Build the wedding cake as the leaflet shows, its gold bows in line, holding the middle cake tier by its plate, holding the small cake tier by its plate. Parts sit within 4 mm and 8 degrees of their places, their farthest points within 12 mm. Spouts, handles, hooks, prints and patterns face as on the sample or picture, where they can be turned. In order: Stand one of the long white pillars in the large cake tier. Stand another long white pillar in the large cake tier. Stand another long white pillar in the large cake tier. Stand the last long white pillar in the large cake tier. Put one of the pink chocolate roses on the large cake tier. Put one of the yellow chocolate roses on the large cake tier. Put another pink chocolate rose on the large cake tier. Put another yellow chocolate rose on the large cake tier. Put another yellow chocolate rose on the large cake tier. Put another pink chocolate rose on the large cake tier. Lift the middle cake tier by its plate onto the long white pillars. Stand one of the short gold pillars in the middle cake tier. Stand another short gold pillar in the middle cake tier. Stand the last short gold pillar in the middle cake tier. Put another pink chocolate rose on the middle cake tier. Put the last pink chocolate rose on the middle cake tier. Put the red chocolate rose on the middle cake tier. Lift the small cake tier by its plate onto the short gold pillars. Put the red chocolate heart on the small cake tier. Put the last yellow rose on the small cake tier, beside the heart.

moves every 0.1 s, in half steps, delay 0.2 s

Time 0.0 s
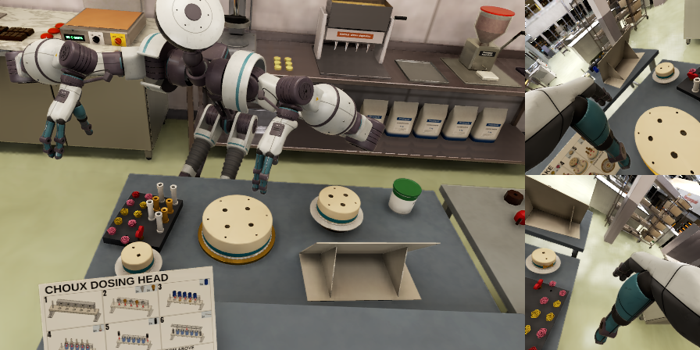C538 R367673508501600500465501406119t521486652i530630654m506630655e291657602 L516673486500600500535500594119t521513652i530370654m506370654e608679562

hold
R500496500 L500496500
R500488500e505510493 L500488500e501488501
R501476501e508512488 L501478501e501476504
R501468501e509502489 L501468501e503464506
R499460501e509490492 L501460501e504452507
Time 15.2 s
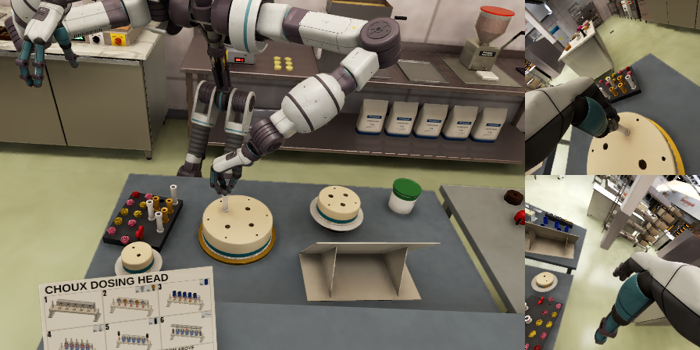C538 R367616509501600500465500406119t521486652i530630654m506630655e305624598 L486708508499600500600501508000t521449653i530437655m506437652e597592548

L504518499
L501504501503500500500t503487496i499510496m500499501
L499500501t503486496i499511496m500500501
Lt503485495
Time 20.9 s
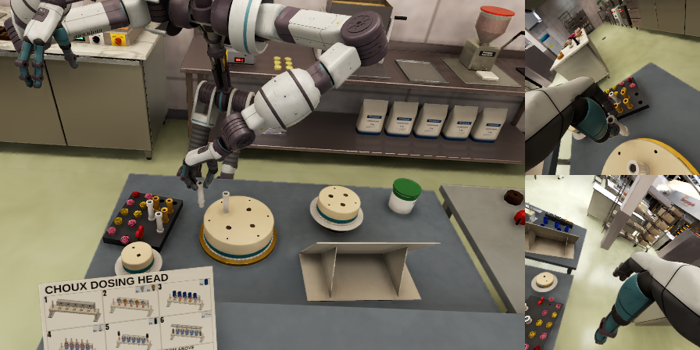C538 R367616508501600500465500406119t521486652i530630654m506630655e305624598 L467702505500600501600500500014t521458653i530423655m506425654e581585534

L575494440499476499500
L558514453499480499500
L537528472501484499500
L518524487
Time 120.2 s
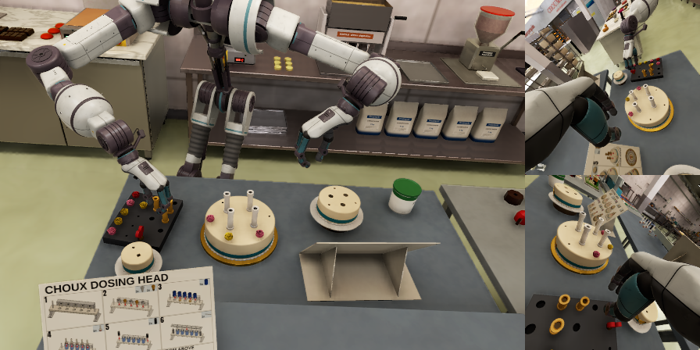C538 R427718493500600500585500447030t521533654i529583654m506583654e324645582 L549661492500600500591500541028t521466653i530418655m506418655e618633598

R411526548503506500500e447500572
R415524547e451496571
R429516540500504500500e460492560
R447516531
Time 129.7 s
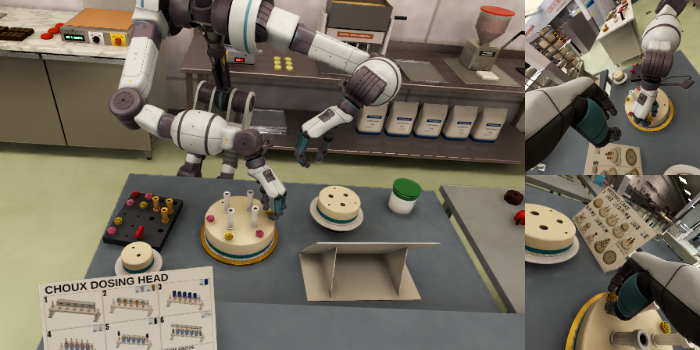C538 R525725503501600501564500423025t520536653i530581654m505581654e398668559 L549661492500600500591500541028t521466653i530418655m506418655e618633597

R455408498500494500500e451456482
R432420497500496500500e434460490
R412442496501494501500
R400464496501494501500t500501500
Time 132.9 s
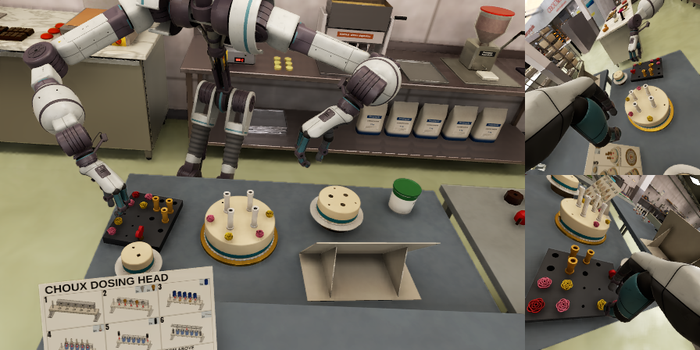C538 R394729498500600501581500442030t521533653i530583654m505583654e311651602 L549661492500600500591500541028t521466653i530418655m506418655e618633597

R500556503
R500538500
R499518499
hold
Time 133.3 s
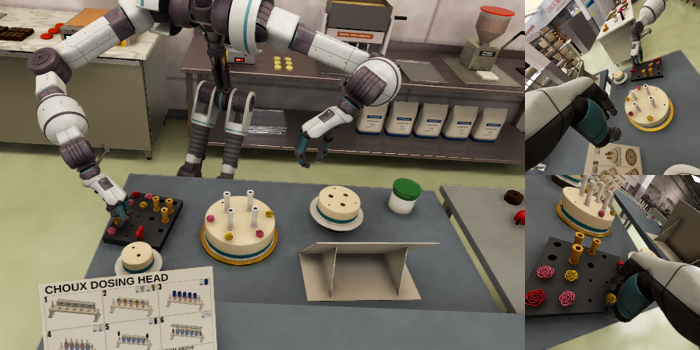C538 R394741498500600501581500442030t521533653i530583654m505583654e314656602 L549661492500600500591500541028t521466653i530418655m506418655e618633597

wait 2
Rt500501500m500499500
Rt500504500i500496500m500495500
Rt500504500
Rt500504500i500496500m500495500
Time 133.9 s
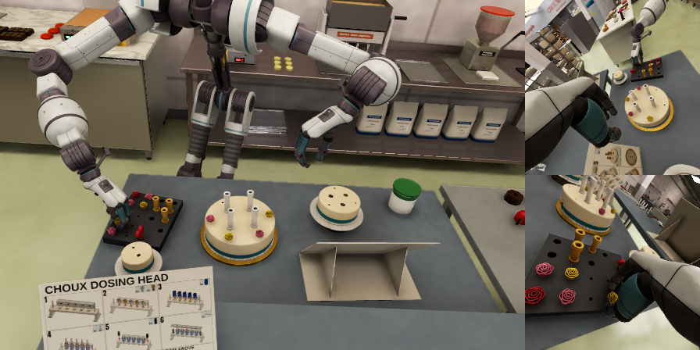C538 R394742498500600501581500442029t522534653i530583654m505583654e314657602 L549661492500600500591500541028t521466653i530418655m506418655e618633597

Rt500504500i500496500m500495500
Ri500496500m500495500
Rt500499500i500499500m501500500
Rt500504499i500499499m500499499
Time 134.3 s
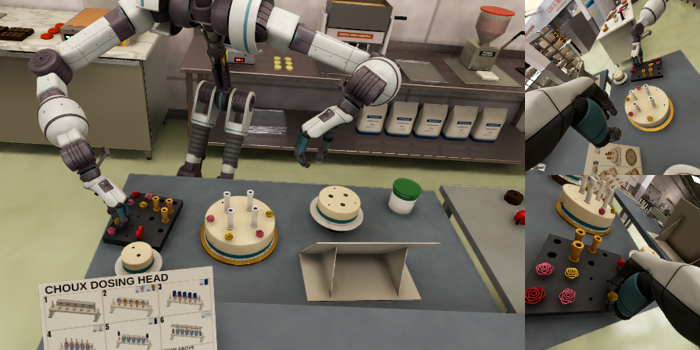C538 R394742498500600501581500442019t522538653i530578655m505577655e314657602 L549661492500600500591500541028t521466653i530418655m506418655e618633597

Rt500508498i500497499m500498499
Rt501511497i500495499m500497499
R501496499
R501474499500498500500i500494498m501495498
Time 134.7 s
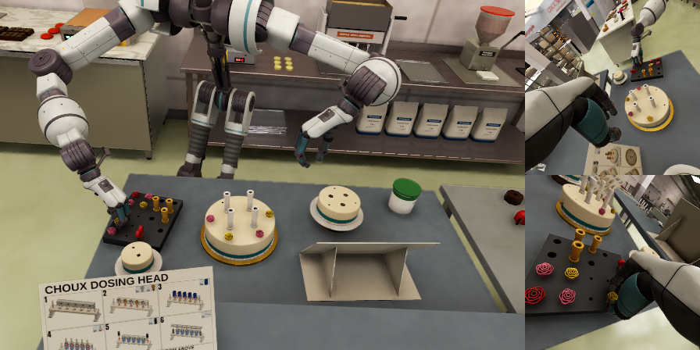C538 R394742498500600501581500442018t522538653i530577654m505577654e314657602 L549661492500600500591500541028t521466653i530418655m506418655e618633597

R504446502500494500500t500509498
R515420511500484500500
R531412523500474500500e488460487
R553424535500470500500
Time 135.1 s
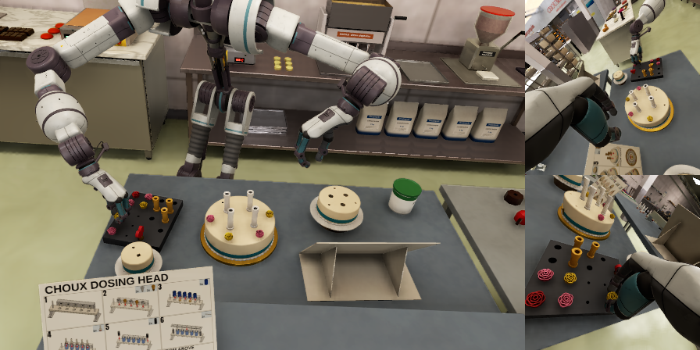C538 R395734498500600500583500444017t522539653i530577654m506576654e313655602 L549661492500600500591500541028t521466653i530418655m506418655e618633597

R573446548501468499500
R586472557503466500500
R591484556501466501500e521502470
R598494552501468499500e530506462
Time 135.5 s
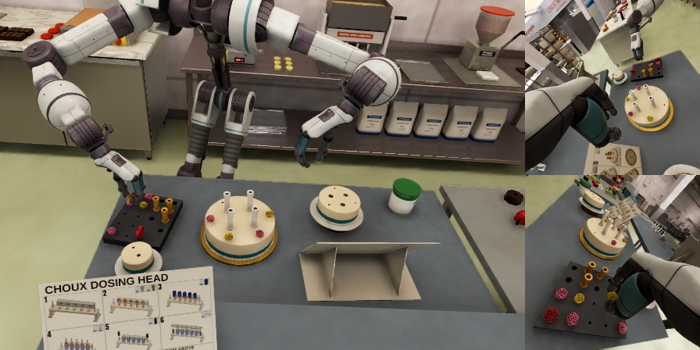C538 R407720506501600500593499464017t522539653i530576654m506576654e312649600 L549661492500600501591500541028t521466653i530418655m506418655e618633597

R603498542501468499500e539510454
R606500531501468499500e554514443
R608500521501468499500e564514437
R608498513500468500500
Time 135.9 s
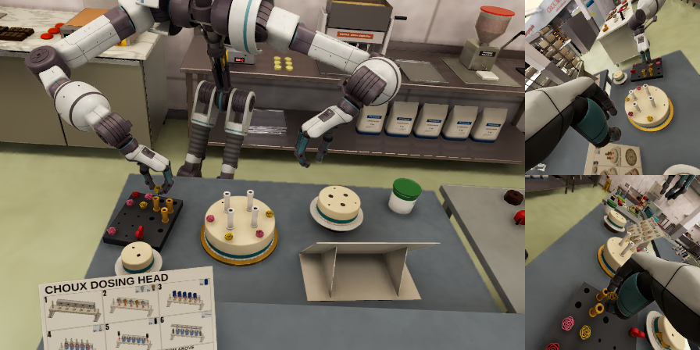C538 R429719517500600500599500488017t522539653i530576654m506576654e318650592 L549661492500600501591500541028t521466653i530418655m506418655e618633597

R610500508500468500500
R610498500500468500500
R609498496501468499500e596506430
R609498493500468500500
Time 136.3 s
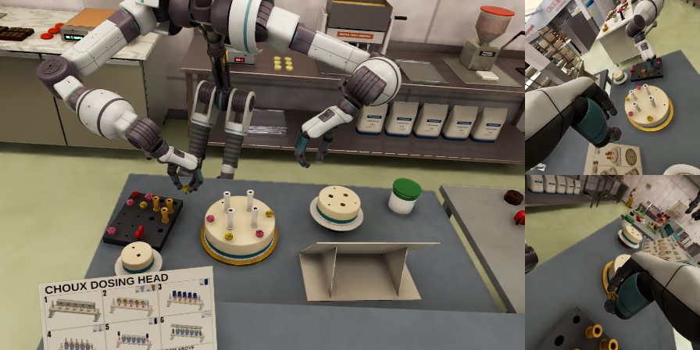C538 R452718519500600500599500512017t522539653i530576654m506576654e333653578 L549661492500600501591500541028t521466653i530418655m506418655e618633597

R605498488500470500500
R590498489500474500500
R569498489500480500500
R537498493
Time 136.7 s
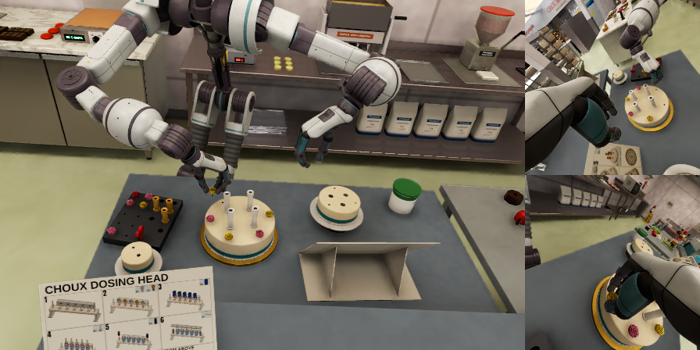C538 R475718517500600501594499535017t522539653i530576654m506576654e355655564 L549661492500600501591500541028t521466653i530418655m506418655e618633597

R510498499499496499500e509494492
hold
R499500501
hold
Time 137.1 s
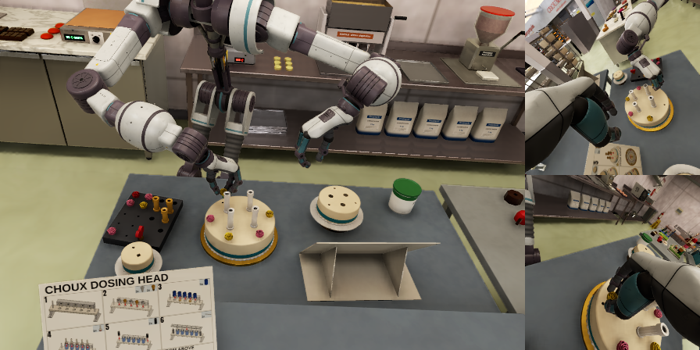C538 R482718516500600501591500542017t522539653i530576654m506576654e365655559 L549661492500600501591500541028t521466653i530418655m506418655e618633597

hold
hold
R500502500
hold
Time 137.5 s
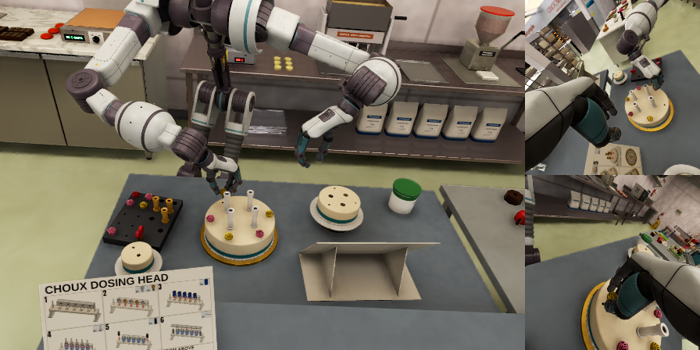C538 R482718516500600501591499542017t522539653i530576654m506576654e365655559 L549661492500600500591500541028t521466653i530418655m506418655e618633597

hold
hold
R500514500
R500530500
R500532500
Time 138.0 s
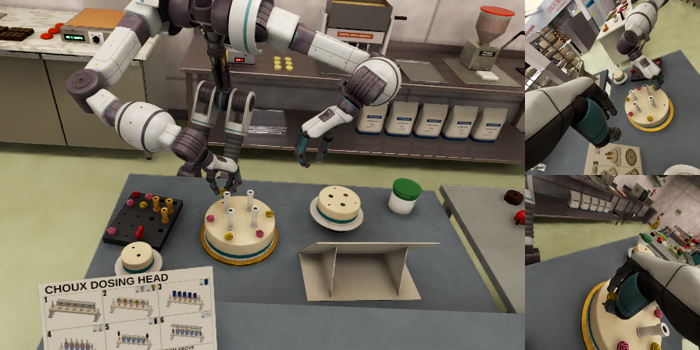C538 R482718516500600501591499541017t522539653i530576654m506576654e365655559 L549661492500600500591500541028t521466653i530418655m506418655e618633597

R500522500
R500516500
R500512500
R500508500
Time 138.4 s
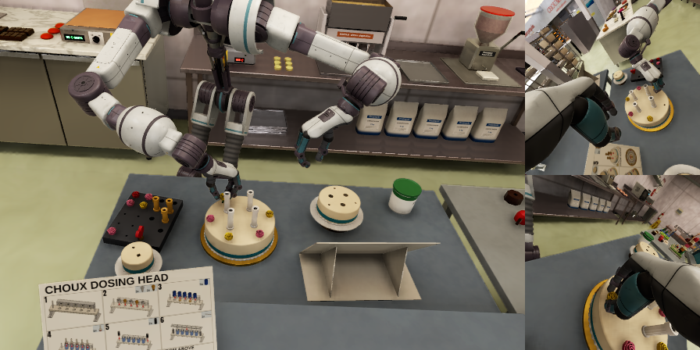C538 R482724516500600501591499542017t522539653i530576654m506576654e366658560 L549661492500600500591500541028t521466653i530418655m506418655e618633597

Rt501510498m500496499
hold
hold
R500510500t502515496i499492498m500495498
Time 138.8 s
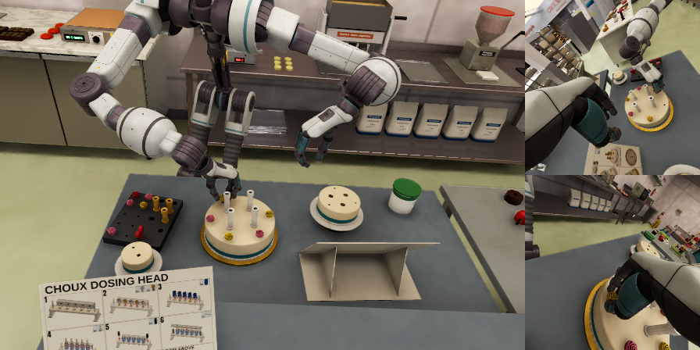C538 R482725516500600501591499541017t522539653i530576654m506576654e366658560 L549661492500600500591500541028t521466653i530418655m506418655e618633597

R501516501t502517495i499491498m500494498
R501520501i499490497m500493497
R500522500t501517495
R500522500
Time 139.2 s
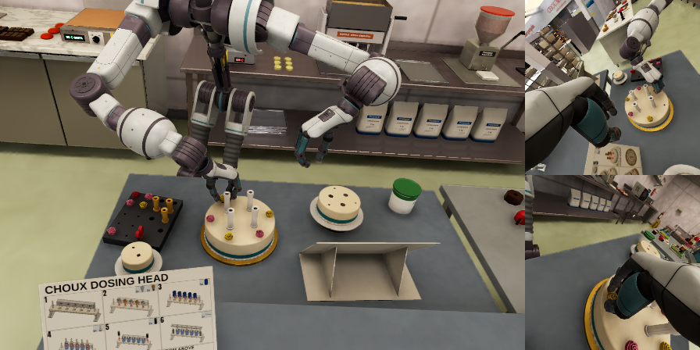C538 R482726516500600501591499541016t523540653i530577654m506576654e366659561 L549661492500600500591500541028t521466653i530418655m506418655e618633597

R501520499t500517495m501495498
R500518500
R500518500
hold
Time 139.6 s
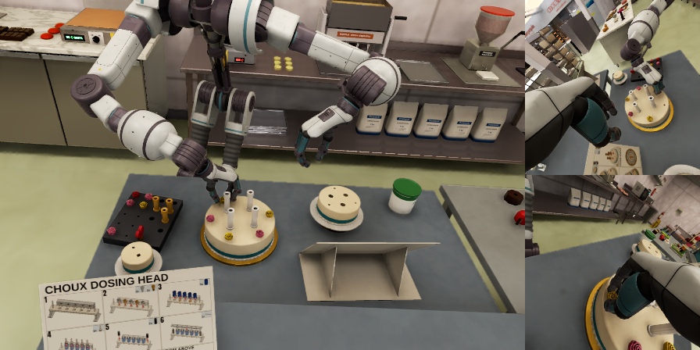C538 R482728516501600501591499541015t524540653i529576654m506575654e367660561 L549661492500600500591500541028t521466653i530418655m506418655e618633597

hold
R500512500t500513496i500492498m500496499
R500508500t500504499i500497500m500499500
R500506500t500499500i500501500m500501500
hold
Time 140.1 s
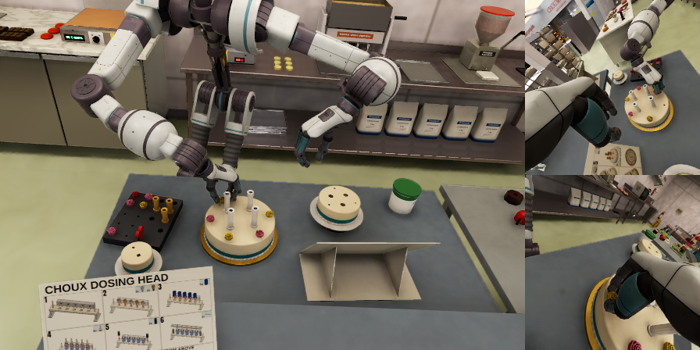C538 R482728516500600501591499541015t523540653i529576654m506575654e367660561 L549661492500600500591500541028t521466653i530418655m506418655e618633597

R500504500t500499500m500501500
R500498500t500499500i500501500m500501500e497492497
R497478500t500497500i500503500m500503500
R489456497t499495500i500506500m500506500
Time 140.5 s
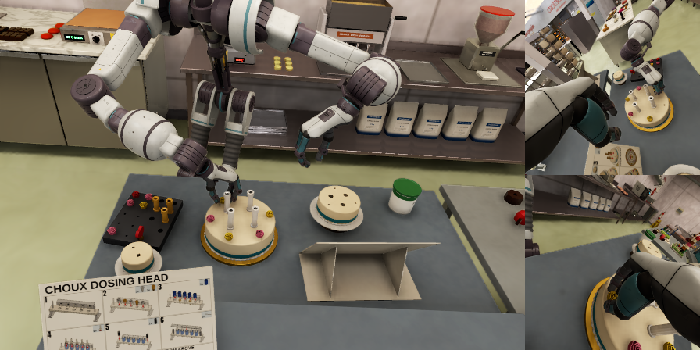C538 R482728516500600501591499541019t523538653i530578654m506577654e367660561 L549661492500600500591500541028t521466653i530418655m506418655e618633597

R460452485500502500500m500506500
R426464475500506500500t499498500i500502500m500503500
R410480468500516500500e432480523
R411492470500530500500t499500500e426486532
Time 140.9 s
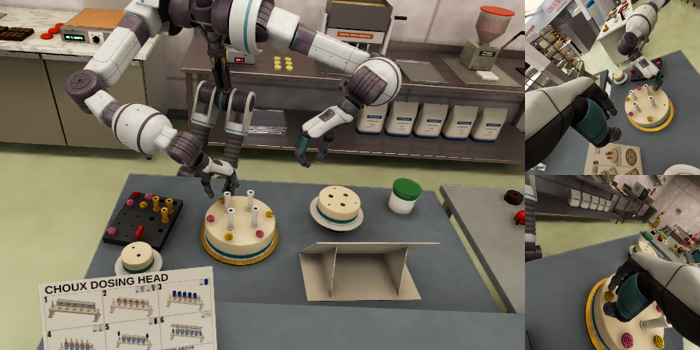C538 R476720514500600500591500540030t523533653i530583654m506583654e363656560 L549661492500600500591500541028t521466653i530418655m506418655e618633597

R414502470501536501500e427492539
R416506473503536500500e431498540
R417504470500536500500e436496542
R415508472500538500500e437496544
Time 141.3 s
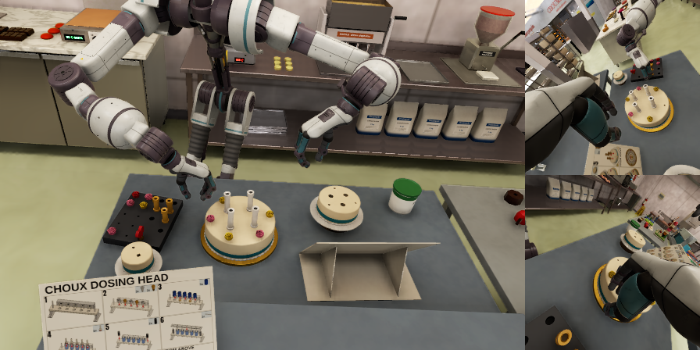C538 R457719508500600501598500520030t522533653i530583654m506583654e348653567 L549661492500600500591500541028t521466653i530418655m506418655e618633598

R414508470500538500500e443494544
R414510470500536500500e445496544
R417510470500536500500e450496543
R418512472499536501500e454496542
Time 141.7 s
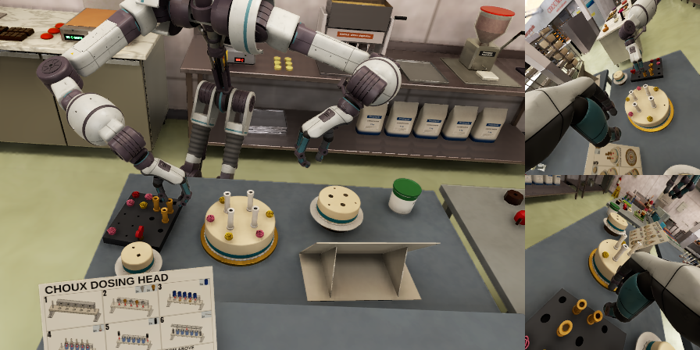C538 R439720501500600501600500492030t522533653i530583654m506583654e335652576 L549661492500600500591500541028t521466653i530418655m506418655e618633598

R418510472499536501500e457494542
R415512472500538500500e461494541
R415514472500538500500e463494539
R415512472499536501500e466494536
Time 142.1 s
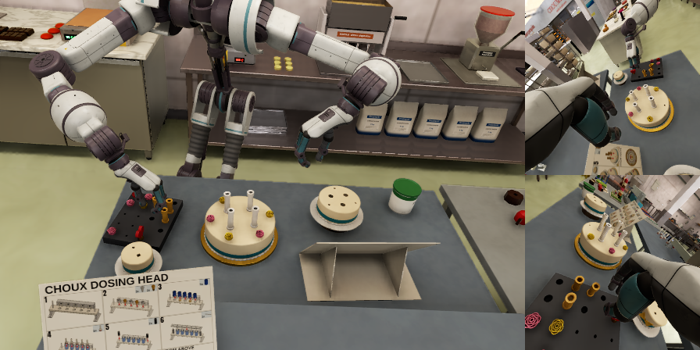C538 R421722495500600501594500465030t522533653i530583654m506583654e325651584 L549661492500600500591500541028t521466653i530418655m506418655e618633598

R417512470499536501500e471496534
R418512472499534501500e474496531
R428512476500524500500e480496523
R444510483
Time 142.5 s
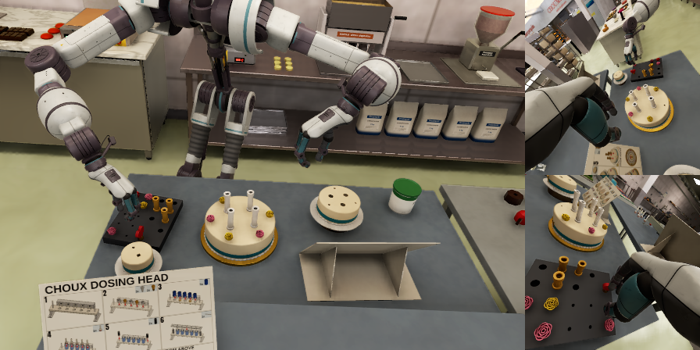C538 R402725489500600501581500441030t522533653i530583654m506583654e318650592 L549661492500600500591500541028t521466653i530418655m506418655e618633598

R468504488499502501500
hold
hold
hold
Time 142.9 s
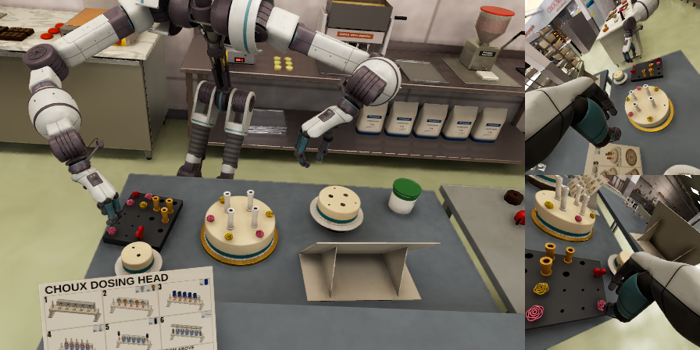C538 R392726486501600501576500435030t522533653i530583654m506583654e315650595 L549661492500600500591500541028t521466653i530418655m506418655e618633597

hold
hold
R500520500
R500540500
R501560501
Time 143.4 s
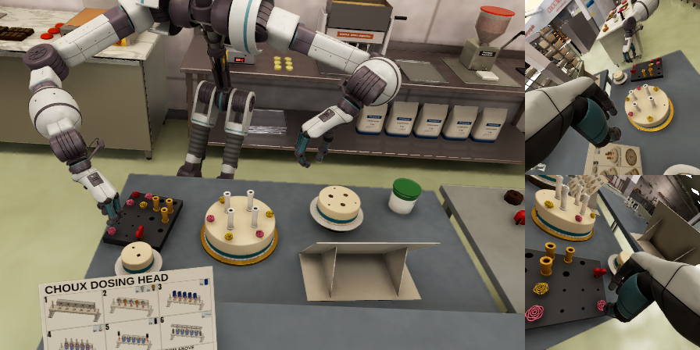C538 R393726486500600501576500435030t522533653i530583654m506583654e315650595 L549661492500600500591500541028t521466653i530418655m506418655e618633597

R499562499
R500554500e513520499
R500536500
R500518500
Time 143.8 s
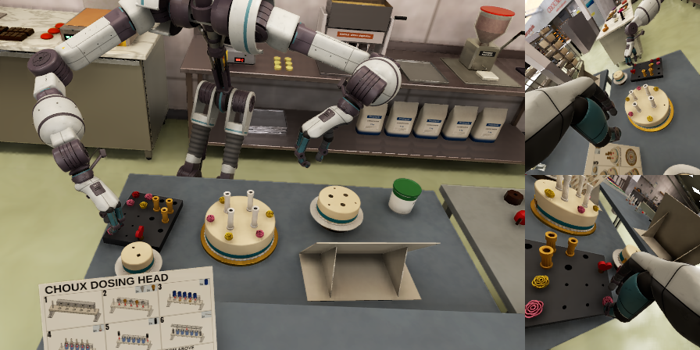C538 R393737486500600501576500435030t522533653i530583654m506583654e318655595 L549661492500600500591500541028t521466653i530418655m506418655e618633597

hold
hold
R500500500
Rt500501500m500499500
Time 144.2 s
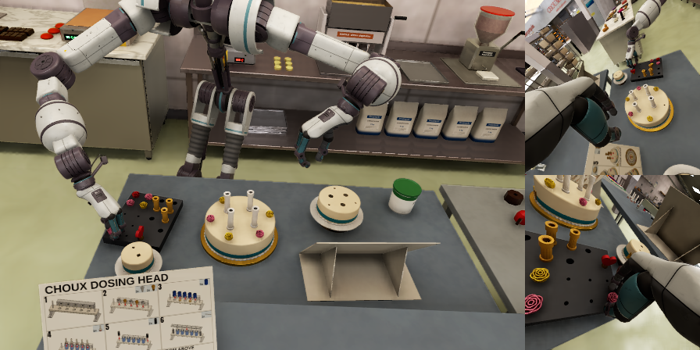C538 R393742486500600501576500435030t522533653i530583654m506583654e319657595 L549661492500600500591500541028t521466653i530418655m506418655e618633597

Rt500505500i500496500m500496500
hold
Rt499504500i500496500m500496500
Rt499504500i500496500m500496500
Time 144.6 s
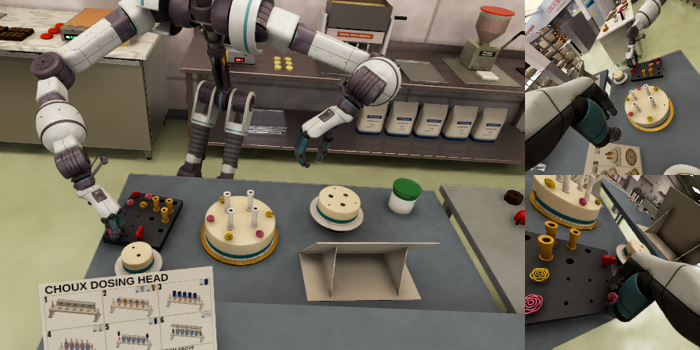C538 R393742486500600501576500435027t522534653i530582654m506581654e319657595 L549661492500600500591500541028t521466653i530418655m506418655e618633597

Rt500499500i500496500m500496500
Ri500496500m500501500
Rt500504499i500499500m501500500
Rt501510498i500499499m500499499
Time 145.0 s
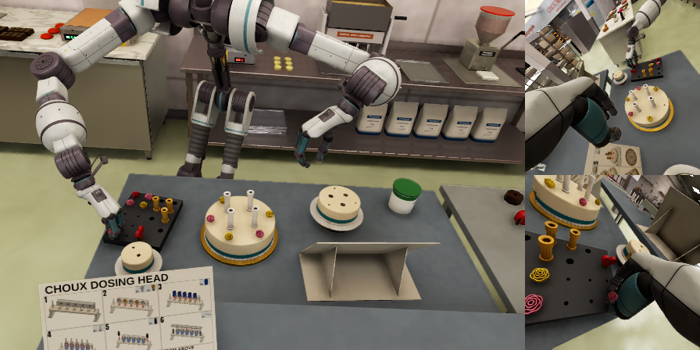C538 R393742486500600501576500435019t521537653i530577654m506577654e319657595 L549661492500600500591500541028t521466653i530418655m506418655e618633597

Rt501510498i500498499
R500496500t500506498
R500474500t500506499i500496499
R506448503
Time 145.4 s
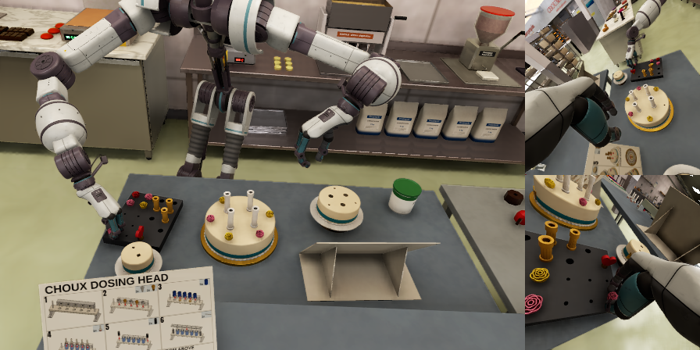C538 R392742486500600501576500435017t522539653i530577654m506577654e319657595 L549661492500600500591500541028t521466653i530418655m506418655e618633597

R527432518
R553430535500498500500t500507498i500496499m500497499e483470502
R571440546500490500500e489474497
R582454552501480499500t501508498i500495499m501496499e499484490
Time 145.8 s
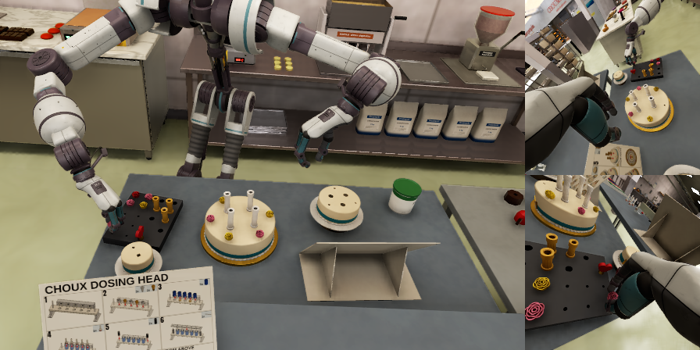C538 R395733487500600500576500435017t521539653i530577654m505578654e317654596 L549661492500600500591500541028t521466653i530418655m506418655e618633597

R588468558501474499500t501509498i500494498e506496486
R589472557501474499500m501495499e511498482
R589476557501474499500e517500477
R592476554501474499500e521500473
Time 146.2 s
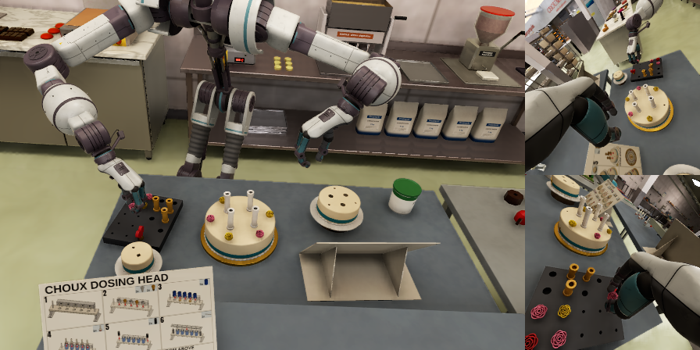C538 R412722498500600500584500445016t522540653i530576654m506577654e316650594 L549661492500600500591500541028t521466653i530418655m506418655e618633597

R597476550500474500500t500510497
R598478546500474500500t500508498i499496499m500497499
R598478540501476499500t500507498i499497499
R600478533501476499500
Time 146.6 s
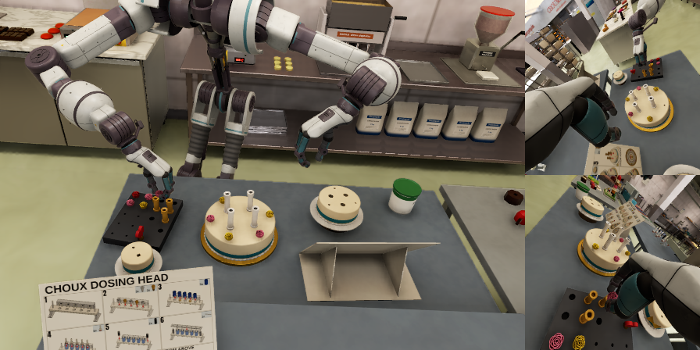C538 R431717510500600500592500462016t522540653i530576654m506577655e320650589 L549661492500600500591500541028t521466653i530418655m506418655e618633597

R602476529501474499500e558496442
R605476524500474500500
R607476517500476500500
R608478513501476499500
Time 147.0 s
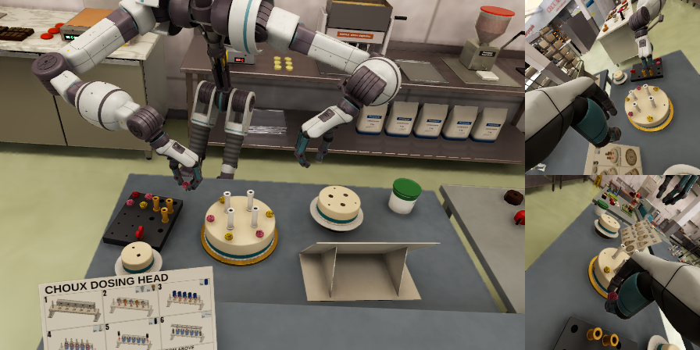C538 R453712518501600500598500480017t522540653i530576654m506577655e331650578 L549661492500600501591500541028t521466653i530418655m506418655e618633597

R606478507501474499500
R606480504500474500500e592492441
R607488503500476500500t500509498i500495499m500496498e599492446
R609500501500476500500t500510497i500494498e603502456
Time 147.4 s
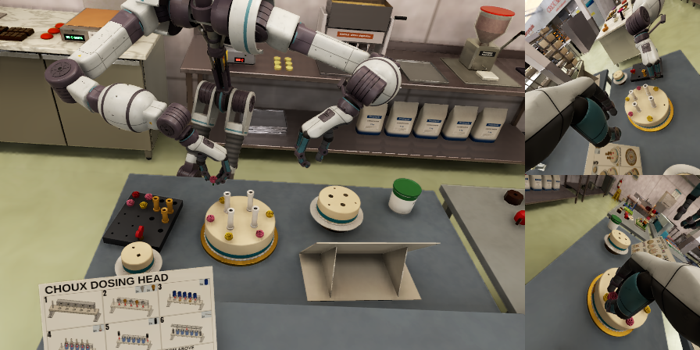C538 R476707521500600501600500499017t522540653i530576654m506577655e348651565 L549661492500600501591500541028t521466653i530418655m506418655e618633597

R602522502499476499500e602516467
R589544503499476499500e595524479
R558556502500484500500
R527554500
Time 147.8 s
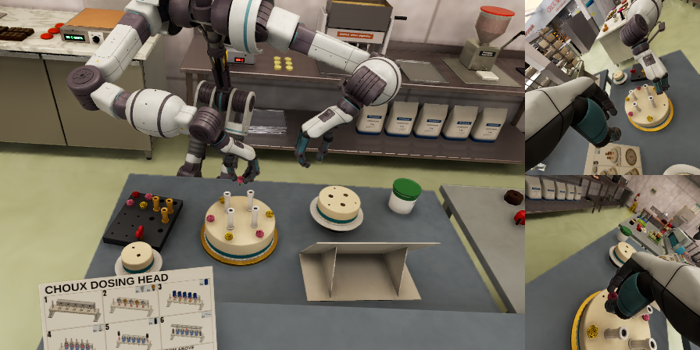C538 R499708521500600501599500517016t521540653i530576654m505577654e370651555 L549661492500600501591500541028t521466653i530418655m506418655e618633597

R506536500499498499500
Rt500508498i500496499
R499498499t500509498i500495499
Rt500506499i499497500
